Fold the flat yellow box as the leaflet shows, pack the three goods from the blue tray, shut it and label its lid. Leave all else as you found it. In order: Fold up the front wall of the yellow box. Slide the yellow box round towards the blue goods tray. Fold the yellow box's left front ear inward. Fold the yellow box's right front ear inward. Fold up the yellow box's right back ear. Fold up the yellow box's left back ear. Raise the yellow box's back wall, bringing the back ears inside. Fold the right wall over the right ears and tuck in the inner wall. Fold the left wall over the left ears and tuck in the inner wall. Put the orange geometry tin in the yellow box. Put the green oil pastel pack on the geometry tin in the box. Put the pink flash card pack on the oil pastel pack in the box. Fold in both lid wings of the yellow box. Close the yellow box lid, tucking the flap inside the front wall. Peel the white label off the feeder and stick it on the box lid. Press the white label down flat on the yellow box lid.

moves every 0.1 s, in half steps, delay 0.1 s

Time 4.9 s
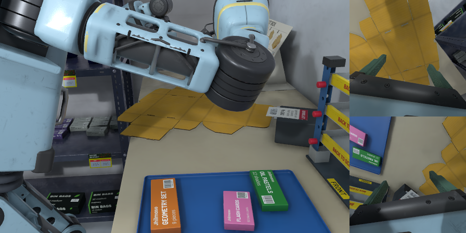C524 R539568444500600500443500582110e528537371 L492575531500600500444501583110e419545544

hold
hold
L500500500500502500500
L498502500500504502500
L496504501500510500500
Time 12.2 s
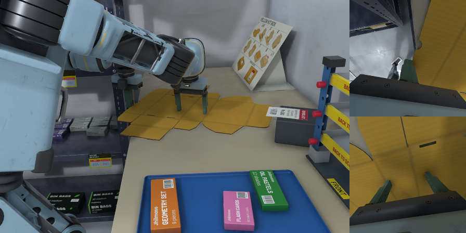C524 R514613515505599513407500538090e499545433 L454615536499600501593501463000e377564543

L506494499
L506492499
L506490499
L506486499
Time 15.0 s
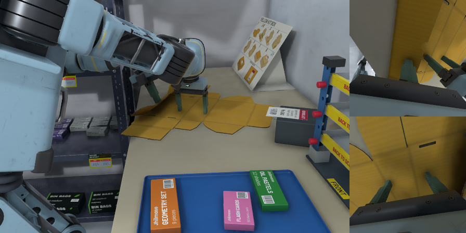C524 R514613515505599513407500538089e499545433 L484606524540590484584457466000e386568539

L456464523504500511500
L452466533506500515500
L450474542506500515500
L451480549506500515520
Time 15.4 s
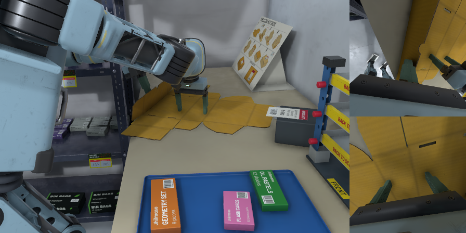C524 R514613515505599513407500538089e499545433 L474599529532594487587466465000e382564544

L462474546504500513500
L481464541505500509539
L508466538
L525478533500500502500
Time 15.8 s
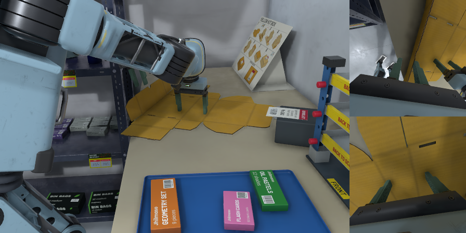C524 R514613515505599513407500538089e499545433 L468593539524597491590474464038e379557548

L521490520
hold
L502500502
hold
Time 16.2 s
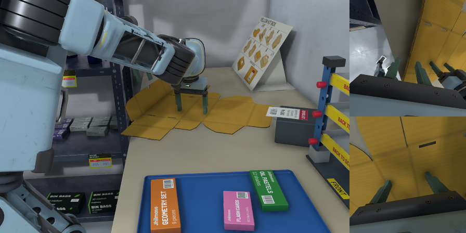C524 R514613515505599513407500538089e499545433 L471591542524597491590474464040e383556549

hold
L500502500
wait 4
L500502502
L499502504
hold
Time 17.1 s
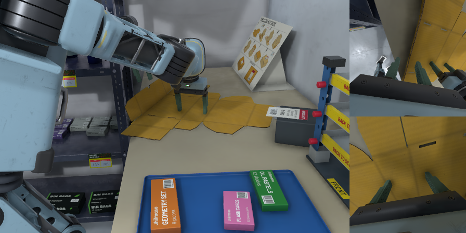C524 R514613515505599513407500538089e499545433 L471591542524597491590474464040e383556549

L502502502
hold
hold
L506528499494500487496
L514554498490500476476
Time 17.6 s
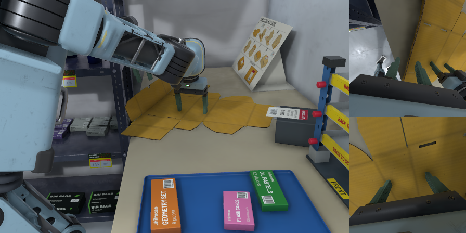C524 R514613515505599513407500538089e499545433 L472591543525596490589473464039e383556549

L519558495497500493500
L526546492508500515477
L526528492510500524500
L515514494508500524500
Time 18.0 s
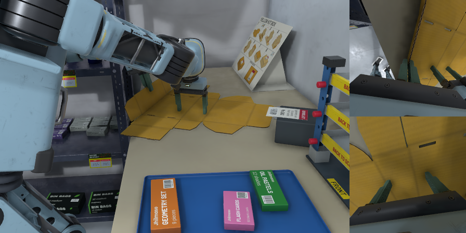C524 R514613516505599513407500538089e499545433 L476601541526596490589472464003e384560546

L509516497508498524500
L509518497509498522500
L504518499506500515500
R498508498
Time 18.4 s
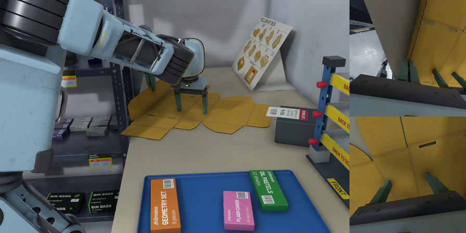C524 R514613516505599514407500538089e499545433 L478601540511599497592489463003e395558545

R499492496
R497474493498498502500 L496520499500498502500
R495474495500492500500 L484518485500492502500
R487492492500486500500 L469518468500486502500
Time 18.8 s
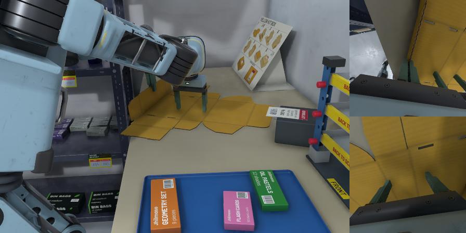C524 R513609515505599513407500536090e501545432 L478601540510599497592490463003e397558545

R481504483500482500500 L457518452500482502500e464528486
R478500476500480500500 L453518441499478504500
R481500468500478500500 L458518434499478504500
R488502465500478502500 L465518431499478504500
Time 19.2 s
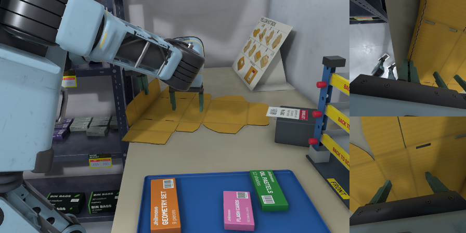C524 R509609510503599514403500523090e504547427 L471601530512599498597488477003e390562543

R494502464500478502500 L471518428499478506500
R498502465498478500500e526500466 L480518426499478506500e506522479
R504502464498478500500 L488518425499478504500e515514484
R510500465500478502500 L496518426497478504500e522508488
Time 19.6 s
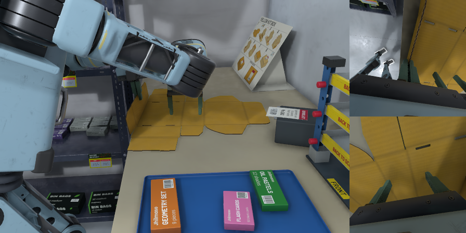C524 R507610502501599514400500507090e510549418 L467601515512599500599488494003e389567540

R518500466500478502500 L504518428497478504500e534502490
R521502471500478500500 L510518431497480504500e540498491
R520502477500482500500 L512518443497484504500e535502486
R517502485500488500500 L509518459497488504500e526502488
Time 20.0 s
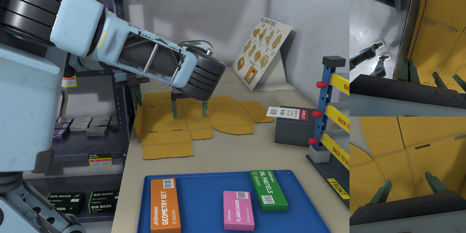C524 R511610495499599514401500490090e514548411 L468601501512599502599488509003e396567538

R509512493 L504520478497492504500e514498498
R504522499 L499520492497496504521e503494505
R502524502 Le497498504
R502518500 L500510500498500500521
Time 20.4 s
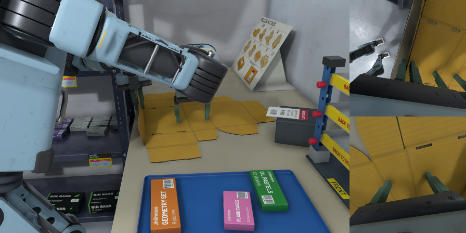C524 R513613494498599514401500486090e515549409 L469603497510599502598490514018e401566537

R498512498 L496498499499500492500
R498512498 L492496499501500484500
L490496500503500482500
L490494500503500482504
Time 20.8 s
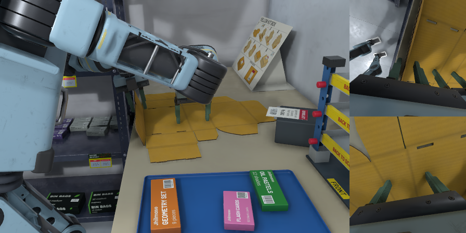C524 R513613494498599514401500486090e515549409 L468602497518598502597482514032e397566538

L487486504503500480500
L481480507503500480500
L478476511503500480500
L477474516503500484500
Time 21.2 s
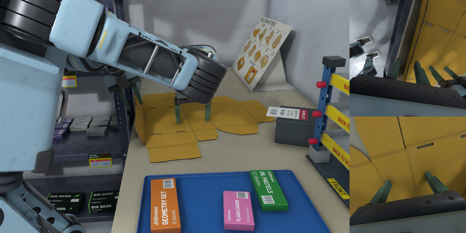C524 R513613494498599514401500486090e515549409 L465599498532595505594468513036e389565541

L466468535501500496500
L452468555498500510500
L441490563497500518500
L435518562497500518500
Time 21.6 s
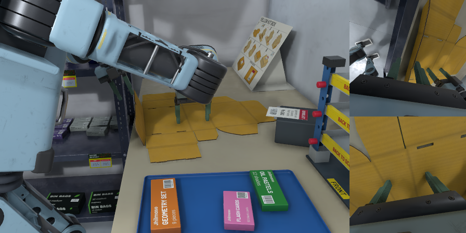C524 R513613494498599514401500486090e515549409 L456593507532595505594467513036e379559547

L448538568497500518500
L467546576497500518500
L488550581497500518500
L501550579497500518500
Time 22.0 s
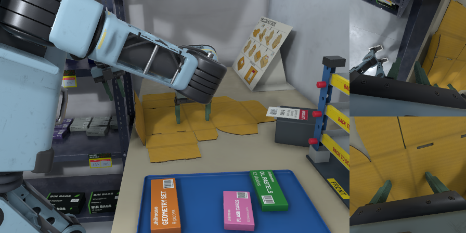C524 R513613494498599514401500486090e515549409 L446601522519598503597480514036e366550552

L505542570497500518500
L503532553497500516500
L503518529498500510500
hold
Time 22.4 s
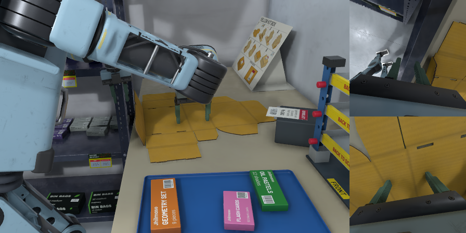C524 R513613494498599514401500486090e515549409 L447609536507600501599493514036e367550553

hold
L500500500
hold
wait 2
L521494508500500500510
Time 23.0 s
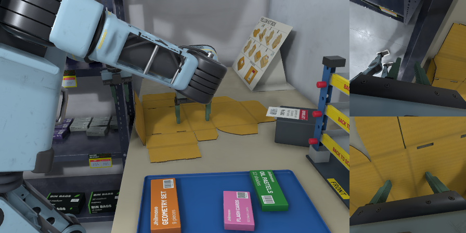C524 R513613494498599514401500486090e515549410 L447609536507600501599493514036e368550553

L542486513500502498530
L558480506502502488500
L560478492504500476518
L550482480504500474500
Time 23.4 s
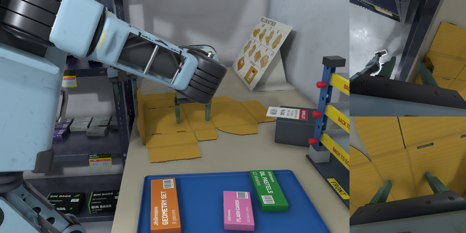C524 R513613494498599514401500486090e515549409 L455607537510599501599490513066e373551553

L535490473504500476500
L529492470502500476500
L528492468502500476500
L520494463
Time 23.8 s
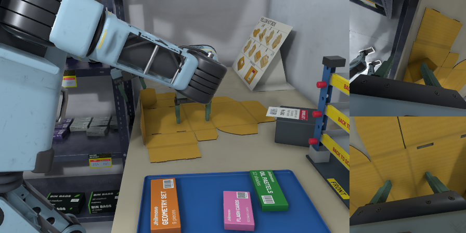C524 R513613494498599514401500487090e515549410 L463604532528596504595472513071e373553551

L512498455501500494483
L512498455
L513500460499502504466
L512504467497502516500
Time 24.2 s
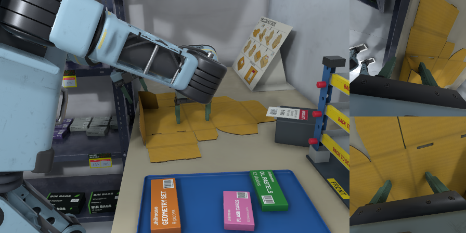C524 R513613494498599514401500486090e515549410 L467603523535594505593465513055e375557549

L511504473495500528473
L508502479494500534500
L505502485495500532489
L500500490497500520500
